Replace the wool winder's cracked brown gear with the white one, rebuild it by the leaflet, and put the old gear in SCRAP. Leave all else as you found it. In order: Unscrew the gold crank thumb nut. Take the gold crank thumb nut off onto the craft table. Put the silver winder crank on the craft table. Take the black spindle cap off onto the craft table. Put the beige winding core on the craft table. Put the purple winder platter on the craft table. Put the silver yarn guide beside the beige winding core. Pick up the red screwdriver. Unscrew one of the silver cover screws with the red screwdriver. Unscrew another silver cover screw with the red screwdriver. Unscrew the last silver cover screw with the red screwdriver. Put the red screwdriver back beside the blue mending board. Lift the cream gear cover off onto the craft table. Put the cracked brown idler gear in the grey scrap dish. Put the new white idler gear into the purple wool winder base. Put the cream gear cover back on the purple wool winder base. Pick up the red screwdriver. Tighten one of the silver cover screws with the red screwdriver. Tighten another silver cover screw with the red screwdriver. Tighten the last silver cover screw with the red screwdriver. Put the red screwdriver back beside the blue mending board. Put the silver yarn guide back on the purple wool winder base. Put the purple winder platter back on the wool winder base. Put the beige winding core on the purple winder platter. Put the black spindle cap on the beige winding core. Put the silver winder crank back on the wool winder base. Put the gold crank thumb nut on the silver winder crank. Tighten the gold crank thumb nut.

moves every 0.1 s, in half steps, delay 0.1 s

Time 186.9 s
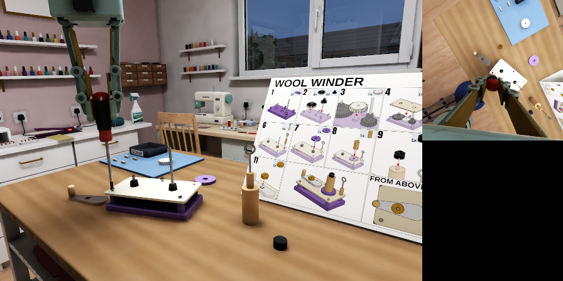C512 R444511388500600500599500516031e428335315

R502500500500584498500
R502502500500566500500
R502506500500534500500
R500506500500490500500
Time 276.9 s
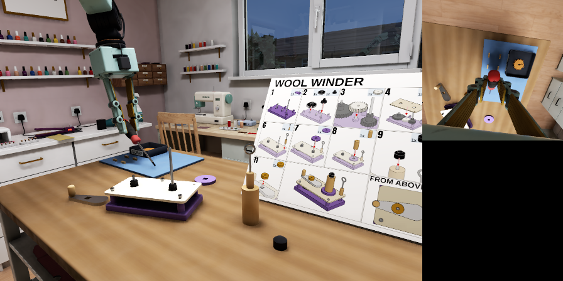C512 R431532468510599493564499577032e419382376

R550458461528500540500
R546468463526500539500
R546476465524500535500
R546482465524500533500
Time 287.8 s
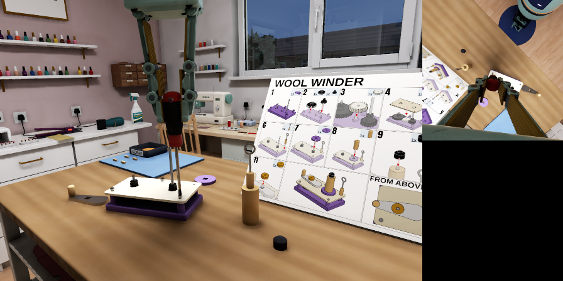C512 R482512374500600500401500514031e447335309

hold
R500504500500504500500
hold
hold
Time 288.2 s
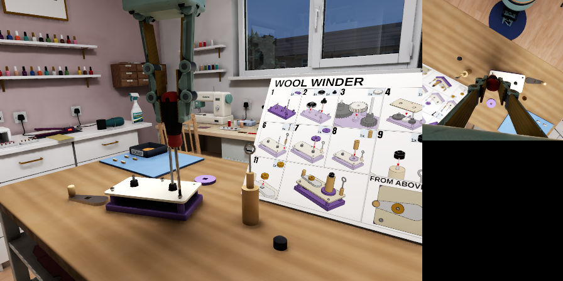C512 R482512374500600500405500531031e447335309

R500500498
R500496498502498500500
R500496500500472500500
R502496502500440500500
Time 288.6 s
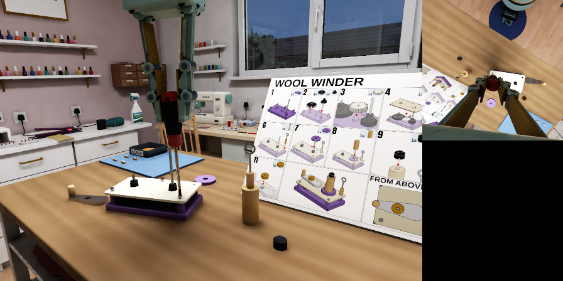C512 R482511374500600500404500528031e447335309

R502500502500422500500
R502500500500418500500
R502500500500420500500
R502500502500420500500
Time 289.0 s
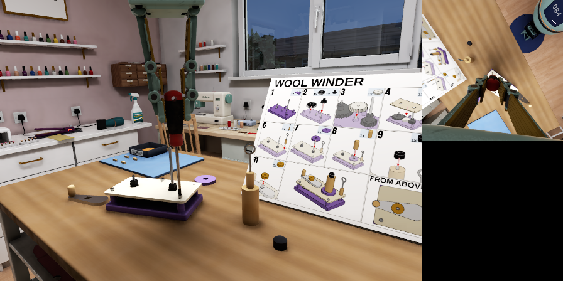C512 R482511374500600500404500472031e447335309

R502500502500418500500
R502500502500418500500
R502498502500418500500
R502498502500418500500
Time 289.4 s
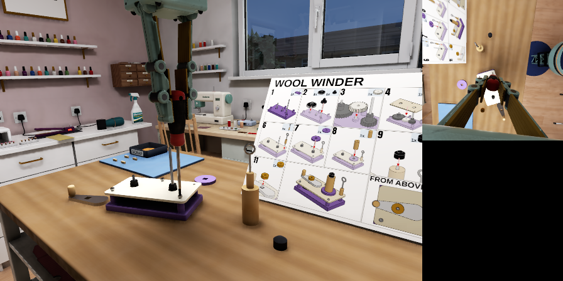C512 R483511374500600500437500422031e447335309

R500500502500418500500
R500500502500418500500
R500500502500418500500
R500498502500418500500
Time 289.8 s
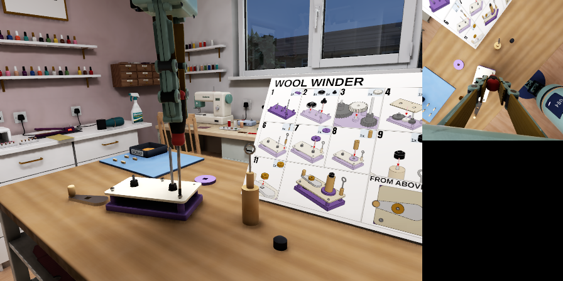C512 R483511375500600500493500400031e447335309

R498500502500418500500
R498500502500418500500
R498500502500418500500
R498500502500418500500
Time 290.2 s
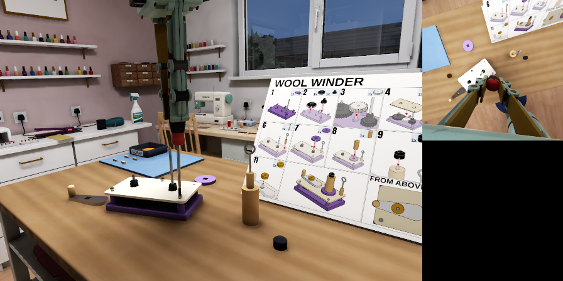C512 R483511375500600500552500414031e447335309

R498500500500418500500
R498500500500418500500
R498500500500418500500
R498500500500418500500
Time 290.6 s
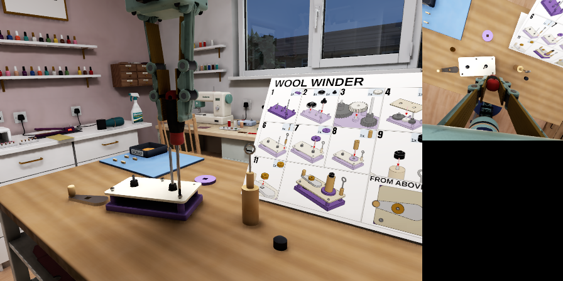C512 R482511375500600500591500460031e447335309

R498500500500418500500
R498498500500418500500
R498498500500418500500
R498500498500418500500
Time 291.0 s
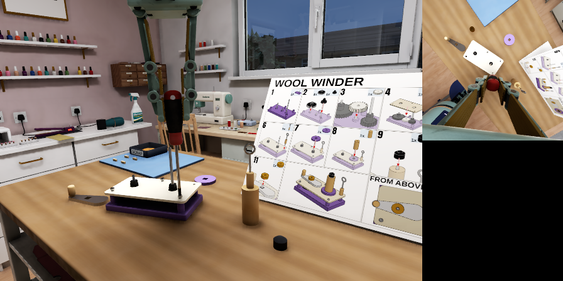C512 R482511376500600500598500519031e447335309

R498500498500418500500
R498500498500418500500
R498498498500418500500
R498500498500418500500
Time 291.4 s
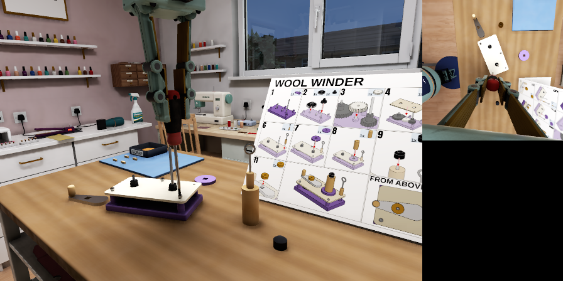C512 R481511375500600500569500572031e446335309

R498500498500424500500
R500504500500452500500
R500506500500488500500
R500506500500532500500
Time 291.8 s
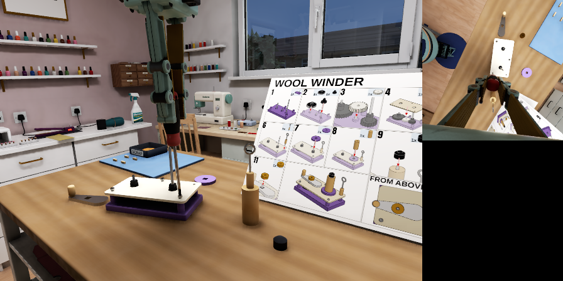C512 R481512375500600500532500595031e446335309

R500504502500566500500
R502504502500580500500
R502504502498584502500
R502504502500584502500
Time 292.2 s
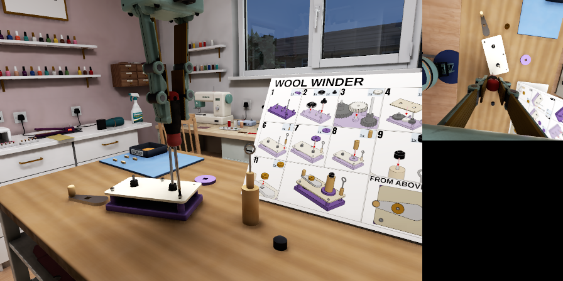C512 R481512375500600500570500571031e446335310

R502504500500584500500
R502504500500584500500
R502504500500584500500
R502504500500584500500
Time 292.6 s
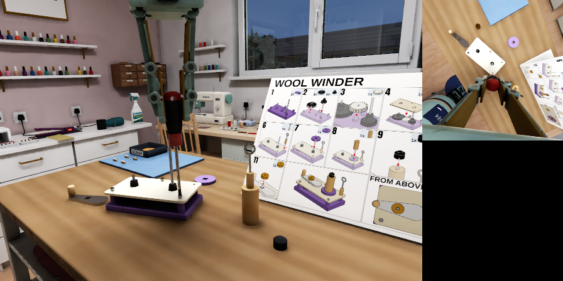C512 R482512375500600500598500518031e447335310

R502504500498586500500
R502504500498586500500
R502504500500584502500
R502504498500584500500
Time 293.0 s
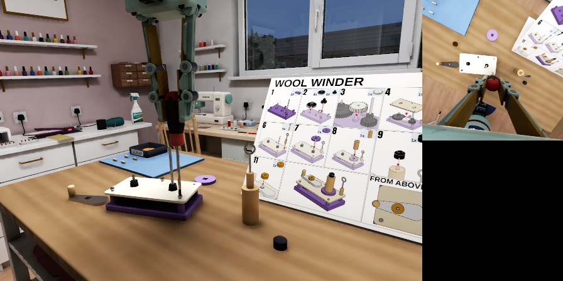C512 R482512376500600500591500457031e447336310

R502504498500584500500
R502504498500584500500
R502504498500584500500
R500504498500584500500
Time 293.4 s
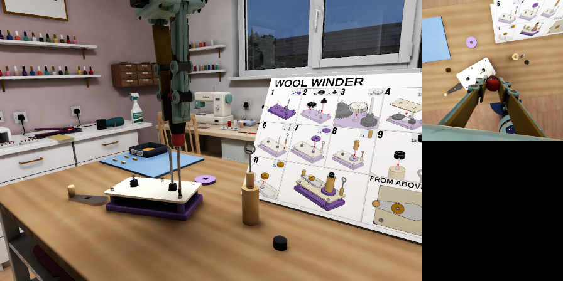C512 R483512375500600500550500413031e447336310

R500504498500584500500
R500504496500584500500
R500504496500584502500
R500504498500584502500
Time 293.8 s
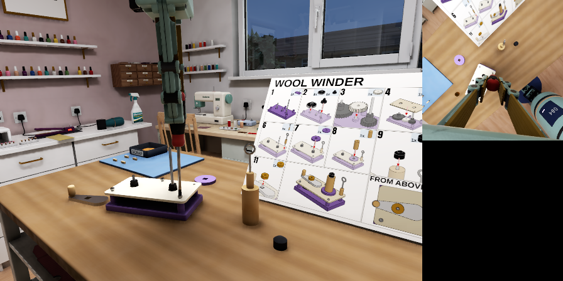C512 R483512375500600500491500400031e447336310

R500504498500586502500
R500504498500586500500
R498504498500584500500
R498504498500584500500
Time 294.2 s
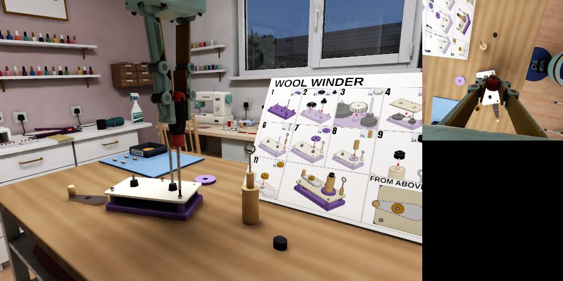C512 R483512374500600500435500424031e447335309

R498504498500584502500
R500504498500584502500
R498504498500584502500
R498504500500584500500
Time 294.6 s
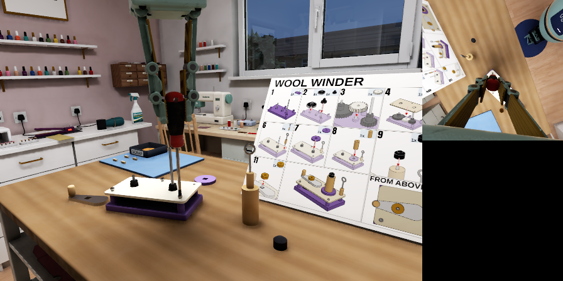C512 R482512374500600500403500474031e447335309

R498504500500584500500
R498504500500574502500
R500504500500544502500
R498504500500516500500
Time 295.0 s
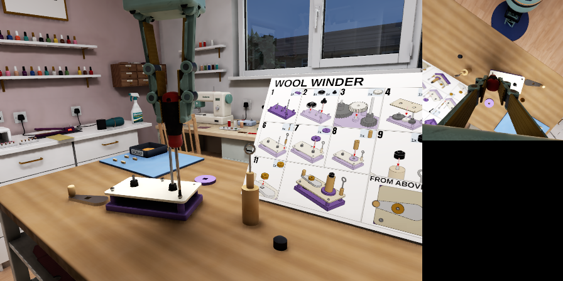C512 R482512374500600500404500529031e447335309

R500504500
hold
R500502500
R500500500
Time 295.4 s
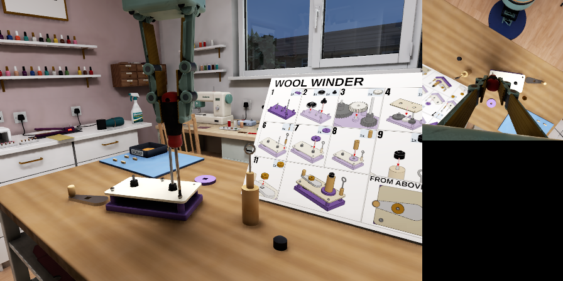C512 R482512374500600500405500531031e447335309

R500496500500492500500
R502496500500460500500
R502496500500430502500
R502500502500418500500
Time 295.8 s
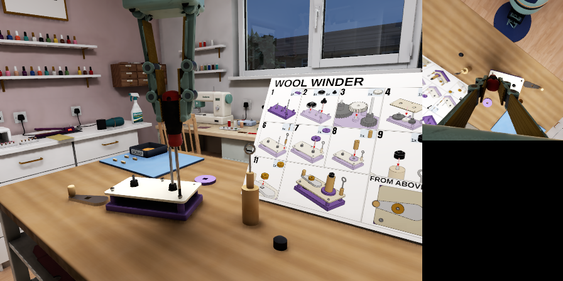C512 R482511374500600500401500512031e447335309

R502500502500418500500
R502500500500418500500
R502500500500418500500
R502500502500420500500
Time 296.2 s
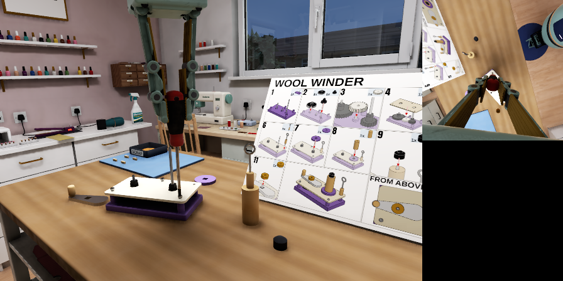C512 R482512374500600500412500452031e447335309

R502500502500420500500
R502500502500418500500
R500498502500418500500
R500498502500418500500
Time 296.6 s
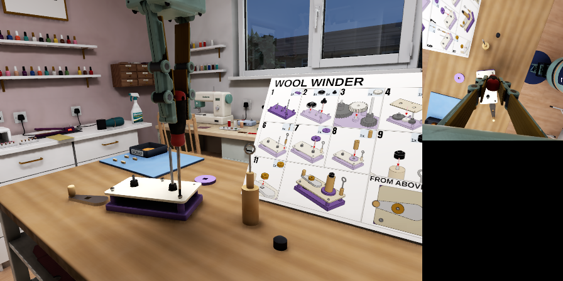C512 R483512374500600500455500411031e447335309

R500500502500418500500
R500500502500418500500
R500500502500418500500
R498500502500418500500
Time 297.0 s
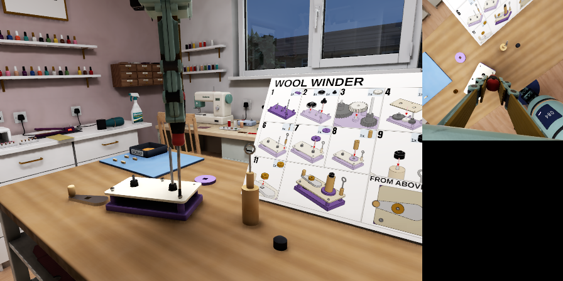C512 R483511375500600500514500401031e447335309

R498500502500418500500
R498500502500416500500
R498498500500416500500
R498500500500418500500
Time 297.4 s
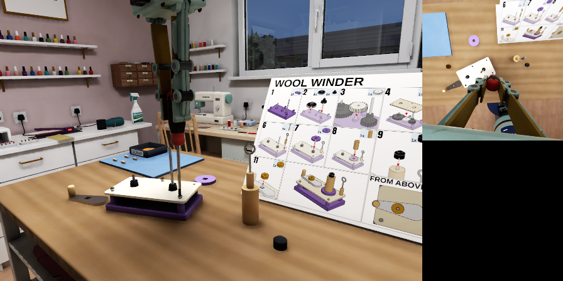C512 R482512375500600500569500427031e447336310

R498500500500418500500
R498500502500418500500
R498498500500418500500
R496498500500418500500
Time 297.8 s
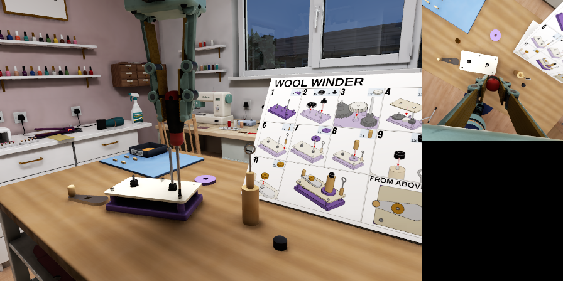C512 R482511376500600500598500480031e447336310

R496500500500418500500
R498500500500418500500
R500500498500418500500
R500500498500418500500
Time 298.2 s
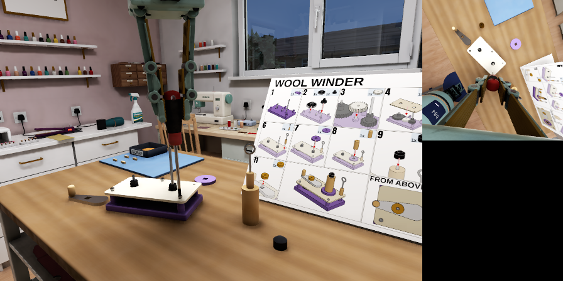C512 R481511376500600500592500540031e446335310

R498500498500418500500
R498498498500418500500
R498498498500418500500
R500502498500434500500
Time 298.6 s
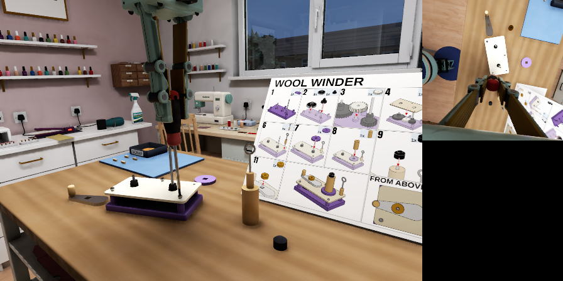C512 R481511375500600500552500585031e446335309

R500506500500466500500
R500506500500506500500
R500504502500546500500
R502504502500572500500
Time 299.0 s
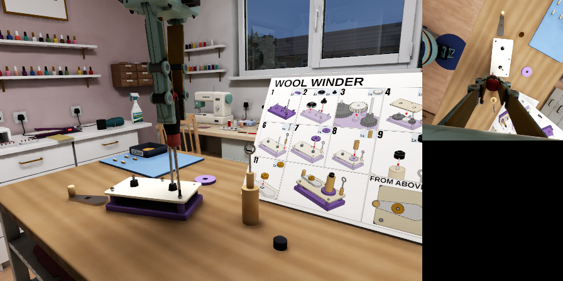C512 R481512375500600500539500592031e446335309

R502504502500584502500
R502504502500586500500
R500504502500584500500
R500504502498584500500
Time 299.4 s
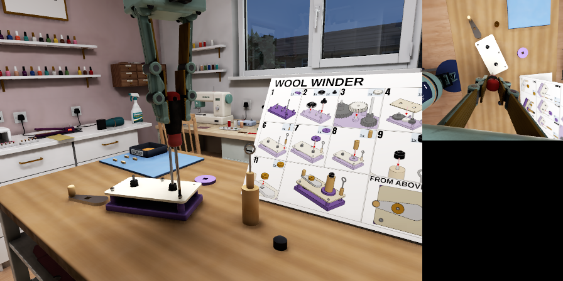C512 R481512375500600500584500554031e447335310

R502504500500584502500
R502504500500584502500
R502504500500584500500
R502504500498584500500
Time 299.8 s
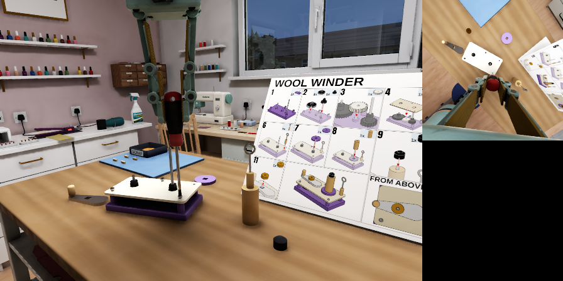C512 R482512375500600500600500496031e447336310

R502504500500584500500
R502504498500584500500
R502504498500586500500
R502504498500586500500
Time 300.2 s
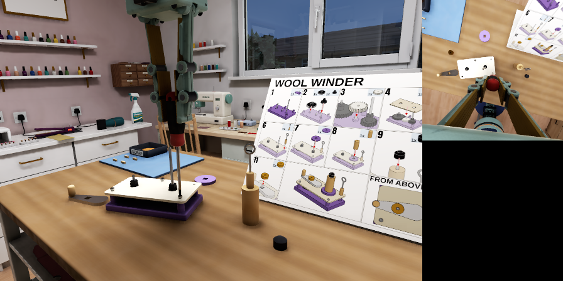C512 R482512375500600500580500440031e447336310

R502504498500584500500
R502504498500584500500
R502504498500584500500
R500504498500584500500
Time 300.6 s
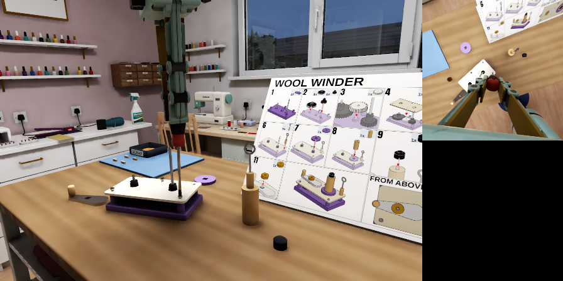C512 R483512375500600500531500405031e447336310

R500504496500584500500
R500504496500584500500
R500504496500586500500
R500504498500586500500
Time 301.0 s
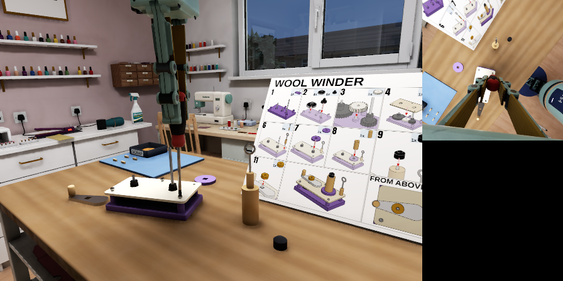C512 R483512375500600500470500404031e447336310

R498504498500584500500
R500504498500584502500
R498504498500584502500
R498504500500584502500
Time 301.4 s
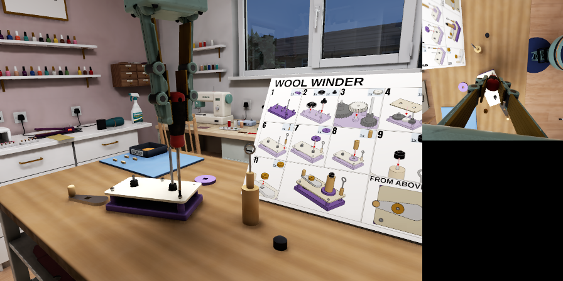C512 R482512374500600500421500439031e447335309

R498504500500584500500
R498504500500584500500
R498504500500584502500
R498504500500584500500
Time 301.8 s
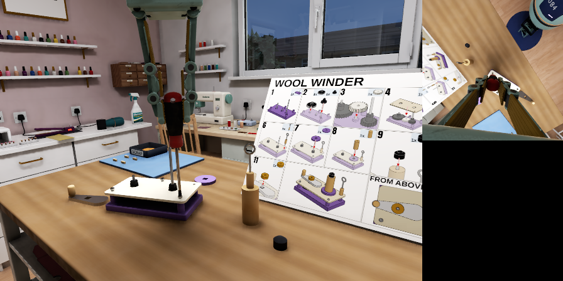C512 R482512374500600500400500495031e447335309

R498504500500564500500
R500504500500530500500
hold
R500504500500502500500
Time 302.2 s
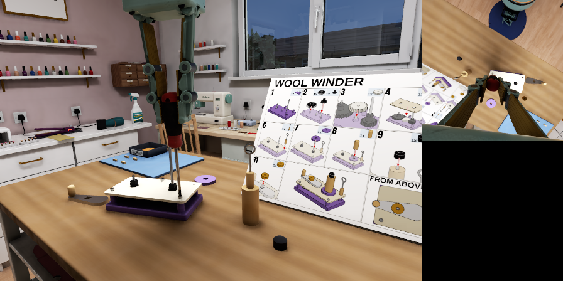C512 R482512374500600500405500530031e447335309

hold
hold
R500502500
R500498500
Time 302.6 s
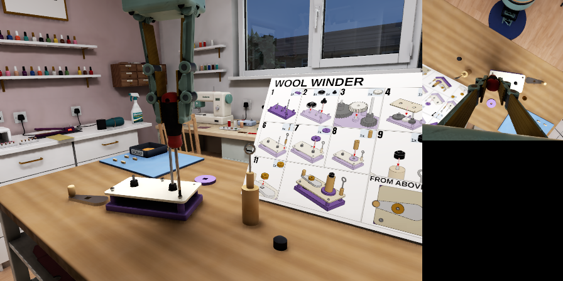C512 R482512374500600500405500531031e447335309

R500496500500480500500
R502496500500446500500
R504498500500424500500
R504500502500418500500
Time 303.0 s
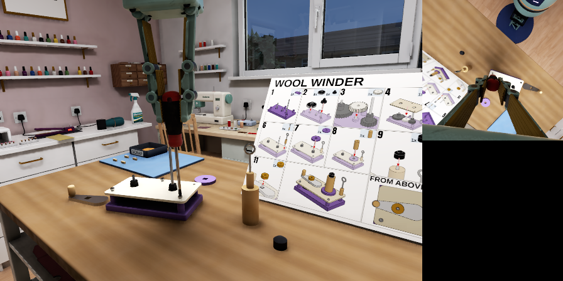C512 R482512374500600500400500506031e447335309

R502500502500418500500
R502500502500418500500
R502498502500418500500
R502498502500420500500
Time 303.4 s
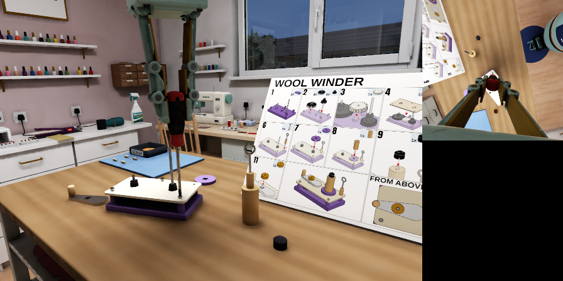C512 R482512374500600500415500447031e447335309

R500500502500418500500
R500500502500418500500
R500500502500418500500
R500500502500418500500
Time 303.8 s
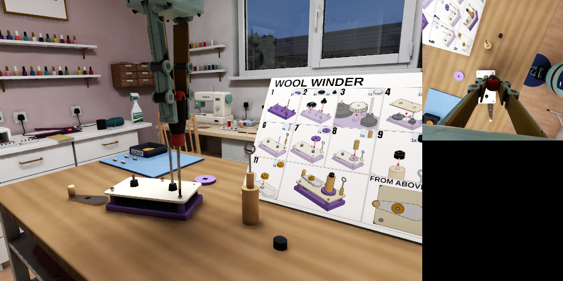C512 R483512375500600500460500408031e447335309

R500500502500418500500
R500500502500418500500
R500500502500418500500
R498500502500418500500
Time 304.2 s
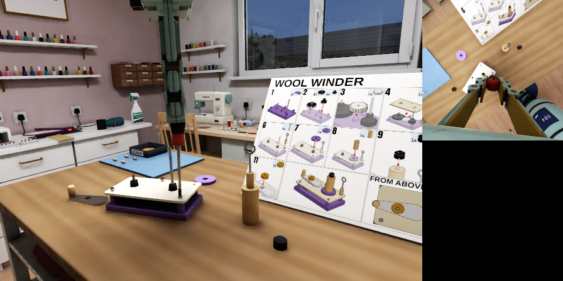C512 R483512375500600500520500402031e447336309

R498500502500418500500
R498500500500418500500
R498500500500418500500
R498498500500418500500
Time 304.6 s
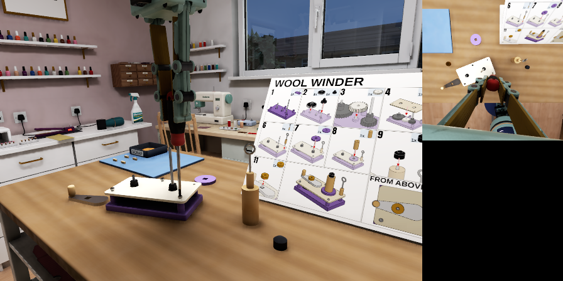C512 R482512375500600500573500432031e447336310

R498498500500418500500
R498500500500418500500
R498500500500418500500
R498500500500418500500
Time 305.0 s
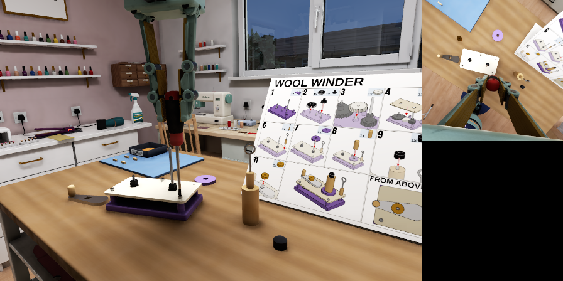C512 R482512375500600500599500486031e447335310

R498498500500418500500
R498500500500418500500
R498500498500418500500
R498500498500418500500
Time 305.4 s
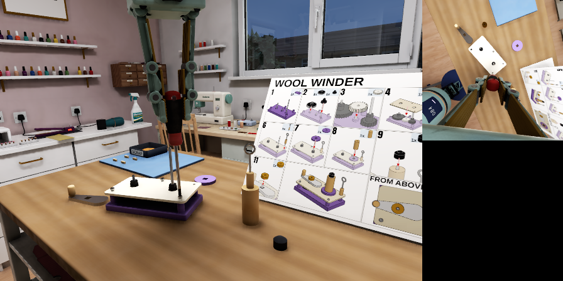C512 R481512375500600500589500545031e447335310

R498498498500418500500
R498500498500418500500
R500500498500420500500
R500502498500446500500
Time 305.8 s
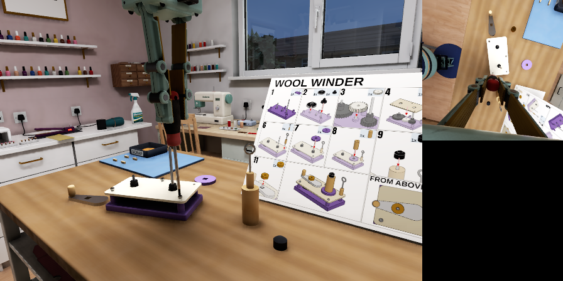C512 R481512375500600500547500588031e446335309

R500506500
R500506502500524500500
R500504502498560500500
R500504502500580500500
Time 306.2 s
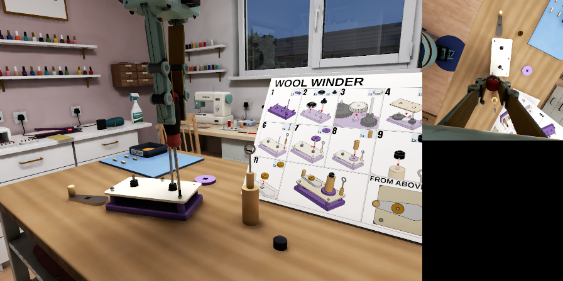C512 R481512375500600500544500590031e446335310

R500504502500584500500
R502504502500584502500
R502504502500584502500
R502504500500584502500
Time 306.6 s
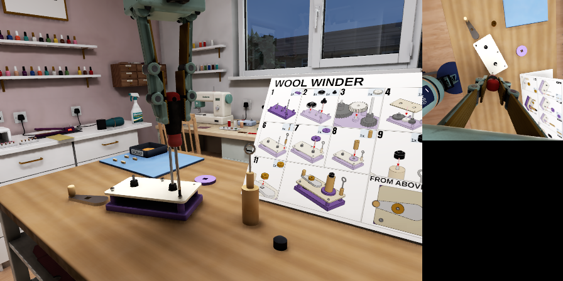C512 R481512376500600500587500549031e447336310

R500504500500584500500
R502504500500584500500
R502504500500584502500
R502504500500584502500
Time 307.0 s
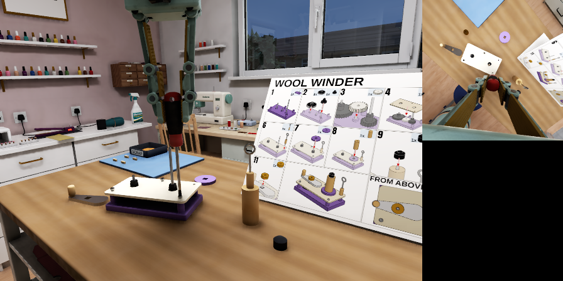C512 R482512376500600500600500490031e447336310

R502504498500584500500
R500504498500584500500
R502504498500584500500
R502504498500584502500
